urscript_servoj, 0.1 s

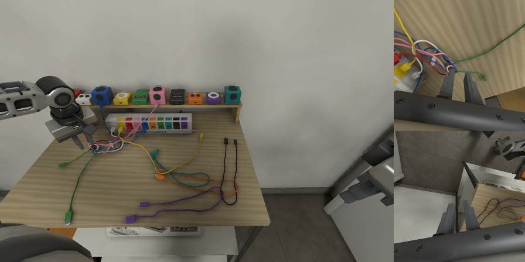R joints 84 54 -78 122 88 -88 16, 392 -167 194, 11 14 -98, -78 63 0, 19. L joints 93 98 -109 107 73 -74 83, 320 534 93, 7 20 -98, -94 34 0, 20. Torso joints 464. Base. Head 25 42. Camera 116 35 504, 67 31 -67, 42 -91 0
servoj([1.4605, 0.9417, -1.3636, 2.1217, 1.5284, -1.5338, 0.2781]) # right
rq_move(211) # right
servoj([1.6314, 1.7092, -1.8942, 1.8647, 1.2675, -1.2941, 1.4529]) # left
rq_move(209) # left
set_torso([0.464])
set_base([0.000, 0.000, 0.0000])
set_head([0.4350, 0.7344])

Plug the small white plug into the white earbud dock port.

servoj([1.4604, 0.9410, -1.3638, 2.1207, 1.5284, -1.5338, 0.2777]) # right
servoj([1.6297, 1.6918, -1.8925, 1.8400, 1.2754, -1.2886, 1.4366]) # left
